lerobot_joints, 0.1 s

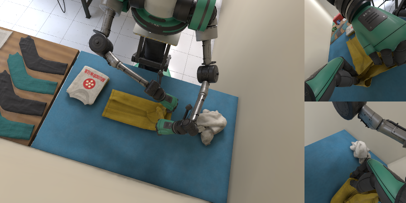R joints 74 5 -83 77 84 -52 -25, 431 197 79, -1 6 -100, -1 100 6, 2, tips 15 35 125, 23 52 126, 3 51 126, -13 47 121, -28 49 109. L joints 54 26 -27 65 73 -94 -73, 566 194 80, 0 3 -100, -1 100 3, 0, tips 13 -37 126, 18 -50 125, 4 -51 126, -13 -47 122, -28 -49 110. Torso joints 267. Base. Camera 807 115 1031, -36 -2 -93, -28 96 9
{"right_j1.pos": 73.9, "right_j2.pos": 5.4, "right_j3.pos": -82.9, "right_j4.pos": 77.4, "right_j5.pos": 84.0, "right_j6.pos": -52.3, "right_j7.pos": -25.3, "right_grip.pos": 2, "right_thumb_x.pos": 15.4, "right_thumb_y.pos": 34.9, "right_thumb_z.pos": 125.0, "right_index_x.pos": 22.5, "right_index_y.pos": 51.7, "right_index_z.pos": 126.1, "right_middle_x.pos": 3.3, "right_middle_y.pos": 51.1, "right_middle_z.pos": 126.0, "right_ring_x.pos": -12.7, "right_ring_y.pos": 47.3, "right_ring_z.pos": 121.4, "right_little_x.pos": -27.6, "right_little_y.pos": 48.8, "right_little_z.pos": 109.2, "left_j1.pos": 53.9, "left_j2.pos": 26.0, "left_j3.pos": -27.1, "left_j4.pos": 65.0, "left_j5.pos": 72.7, "left_j6.pos": -93.9, "left_j7.pos": -73.0, "left_grip.pos": 0, "left_thumb_x.pos": 13.0, "left_thumb_y.pos": -37.2, "left_thumb_z.pos": 126.4, "left_index_x.pos": 18.4, "left_index_y.pos": -50.4, "left_index_z.pos": 125.3, "left_middle_x.pos": 4.2, "left_middle_y.pos": -50.7, "left_middle_z.pos": 126.5, "left_ring_x.pos": -12.5, "left_ring_y.pos": -47.0, "left_ring_z.pos": 121.9, "left_little_x.pos": -27.6, "left_little_y.pos": -48.9, "left_little_z.pos": 109.6, "t1.pos": 266.7, "forward.pos": 0.0, "left.pos": 0.0, "turn_left.pos": 0.0}

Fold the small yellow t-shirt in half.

{"right_j1.pos": 75.5, "right_j2.pos": 8.5, "right_j3.pos": -82.6, "right_j4.pos": 81.0, "right_j5.pos": 85.7, "right_j6.pos": -53.1, "right_j7.pos": -24.7, "right_grip.pos": 0, "right_thumb_x.pos": 17.3, "right_thumb_y.pos": 59.0, "right_thumb_z.pos": 116.0, "right_index_x.pos": 19.8, "right_index_y.pos": 37.2, "right_index_z.pos": 119.9, "right_middle_x.pos": 4.2, "right_middle_y.pos": 44.4, "right_middle_z.pos": 122.5, "right_ring_x.pos": -12.7, "right_ring_y.pos": 47.1, "right_ring_z.pos": 121.4, "right_little_x.pos": -27.5, "right_little_y.pos": 48.8, "right_little_z.pos": 109.2, "left_j1.pos": 54.8, "left_j2.pos": 25.2, "left_j3.pos": -27.7, "left_j4.pos": 67.2, "left_j5.pos": 72.1, "left_j6.pos": -94.6, "left_j7.pos": -70.0, "left_grip.pos": 0, "left_thumb_x.pos": 17.6, "left_thumb_y.pos": -67.6, "left_thumb_z.pos": 115.4, "left_index_x.pos": 19.8, "left_index_y.pos": -36.1, "left_index_z.pos": 119.5, "left_middle_x.pos": 4.8, "left_middle_y.pos": -41.7, "left_middle_z.pos": 122.0, "left_ring_x.pos": -12.5, "left_ring_y.pos": -46.9, "left_ring_z.pos": 121.9, "left_little_x.pos": -27.6, "left_little_y.pos": -48.8, "left_little_z.pos": 109.6, "t1.pos": 266.7, "forward.pos": 0.1, "left.pos": 0.0, "turn_left.pos": 0.0}
